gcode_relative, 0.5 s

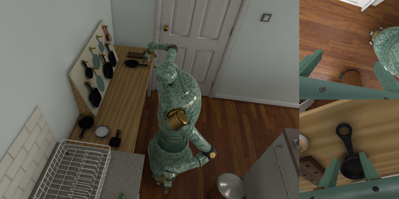R 176 -783 859, 37 -13 -92, 32 95 0, 43. L 159 456 696, 2 -1 -100, -24 -97 0, 110. Base. Camera 420 1010 2218, -12 -67 -73, -99 14 4

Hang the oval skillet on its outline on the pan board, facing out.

T1 G91 G1 X20.1 Y-4.0 Z-28.2 A0.0 B0.1 C0.8 S43.4
